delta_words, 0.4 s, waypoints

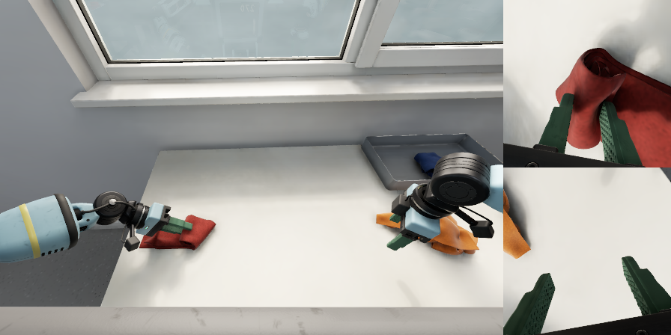R 357 476 216, 0 100 0, -49 0 -87, 70. L -203 580 270, 76 64 4, -64 76 -4, 28. Base. Head 0 48. Camera 1379, 0 74 67, 100 0 0

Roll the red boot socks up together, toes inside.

R right 0 tipaway 0 L left 23 up 6 near 1 tipaway 0 B500500500 E500500
